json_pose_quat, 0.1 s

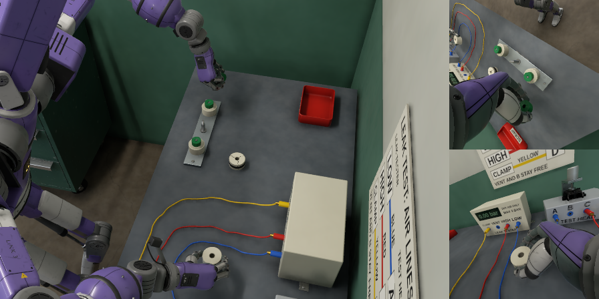R 525 -152 855, 23 72 -65, 95 -30 0, 43, tips 15 16 124, 23 75 125, 6 75 125, -10 40 59. L 503 457 927, 56 45 -70, 8 80 59, 21, tips 15 -28 124, 23 -64 126, 6 -64 125, -10 -43 56. Base. Camera 590 -684 1937, -4 64 -77, 100 7 0
{"right": {"position": [0.525, -0.152, 0.855], "rotation": [0.247, -0.732, -0.538, -0.338], "gripper": 0.043, "thumb": [0.015, 0.016, 0.124], "index": [0.023, 0.075, 0.125], "middle": [0.006, 0.075, 0.125], "ring": [-0.010, 0.040, 0.059]}, "left": {"position": [0.503, 0.457, 0.927], "rotation": [0.265, 0.127, 0.912, 0.286], "gripper": 0.021, "thumb": [0.015, -0.028, 0.124], "index": [0.023, -0.064, 0.126], "middle": [0.006, -0.064, 0.125], "ring": [-0.010, -0.043, 0.056]}, "base": [0.000, 0.000, 0.000]}

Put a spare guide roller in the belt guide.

{"right": {"position": [0.519, -0.104, 0.876], "rotation": [0.259, -0.713, -0.564, -0.327], "gripper": 0.028, "thumb": [0.017, 0.038, 0.120], "index": [0.022, 0.063, 0.123], "middle": [0.005, 0.064, 0.122]}, "left": {"gripper": 0.006, "thumb": [0.017, -0.049, 0.117], "index": [0.021, -0.051, 0.121], "middle": [0.006, -0.056, 0.122]}}
